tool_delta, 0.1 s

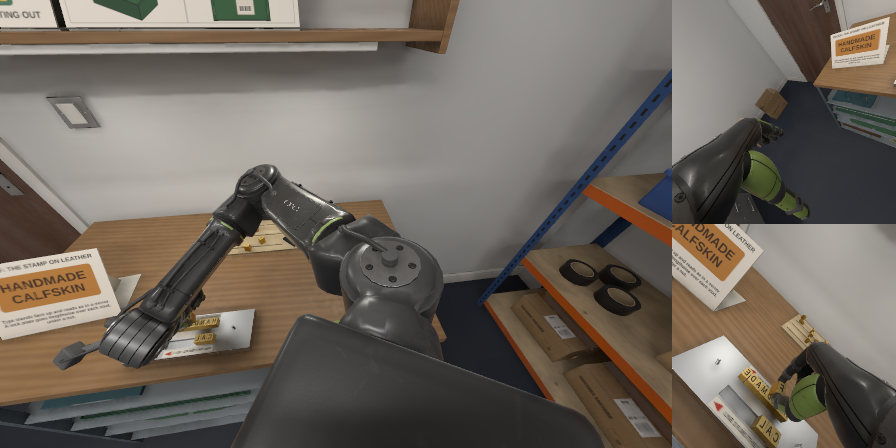R -347 513 244, -7 99 13, -39 -14 91, 6, tips 15 30 124, 16 58 126, 7 45 63, -10 42 56, -22 42 51. L -429 212 -301, 0 100 0, 94 0 -34, 96, tips 15 12 123, 21 -106 124, 4 -106 125, -13 -107 122, -28 -104 102. Base. Head -70 42. Camera 596, 0 67 74, 100 0 0

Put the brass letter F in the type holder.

R512467505497495525494t501511497i502488496m500500500r500500501l500500500 L499500500500500500500 B500500500
